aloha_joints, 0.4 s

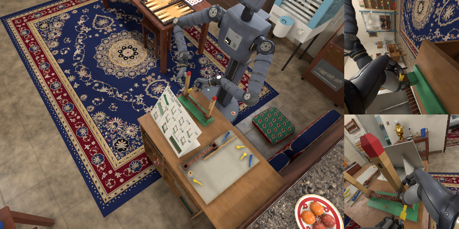R joints 36 51 -71 116 14 -23 108, 469 -42 172, 2 82 -57, 100 -1 1, 4, tips 17 37 123, 16 67 126, 6 45 63, -10 43 56, -22 42 51. L joints 60 31 -118 118 -23 -47 30, 398 -16 87, 75 -8 -65, 8 100 -2, 11, tips 15 -28 124, 16 -65 125, 6 -43 72, -10 -40 66, -22 -40 59. Torso joints 775. Base. Camera 1243 646 1499, -34 -36 -87, -77 63 4
[1.053, 0.548, -2.059, 2.060, -0.410, -0.829, 0.526, 0.12, 0.015, -0.028, 0.124, 0.016, -0.065, 0.125, 0.006, -0.043, 0.072, -0.010, -0.040, 0.066, -0.022, -0.040, 0.059, 0.628, 0.897, -1.238, 2.025, 0.244, -0.408, 1.885, 0.04, 0.017, 0.037, 0.123, 0.016, 0.067, 0.126, 0.006, 0.045, 0.063, -0.010, 0.043, 0.056, -0.022, 0.042, 0.051, 0.775, 0.000, 0.000, 0.000]

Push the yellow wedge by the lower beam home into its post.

[1.060, 0.546, -2.050, 2.041, -0.404, -0.825, 0.528, 0.14, 0.015, -0.027, 0.125, 0.014, -0.067, 0.126, 0.006, -0.044, 0.074, -0.010, -0.040, 0.065, -0.022, -0.040, 0.059, 0.623, 0.896, -1.247, 2.023, 0.247, -0.408, 1.882, 0.00, 0.019, 0.068, 0.107, 0.023, 0.023, 0.103, 0.006, 0.045, 0.062, -0.011, 0.043, 0.056, -0.021, 0.042, 0.051, 0.775, 0.000, 0.000, 0.000]
